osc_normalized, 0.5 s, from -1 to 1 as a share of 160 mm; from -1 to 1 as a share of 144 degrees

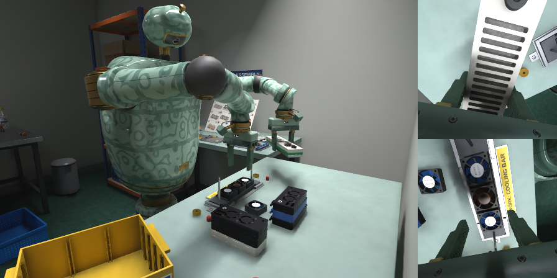R 356 53 906, 0 0 -100, -99 15 0, 64. L 447 274 927, 1 -1 -100, -81 -59 0, 56. Base. Camera 671 -682 1179, -50 84 -22, 86 51 -1

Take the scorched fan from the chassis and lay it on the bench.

[-0.003, -0.098, -0.139, 0.000, 0.000, 0.003, -0.17, 0.005, 0.002, -0.003, 0.000, 0.000, 0.000, 0.23, 0.000, 0.000, 0.000]
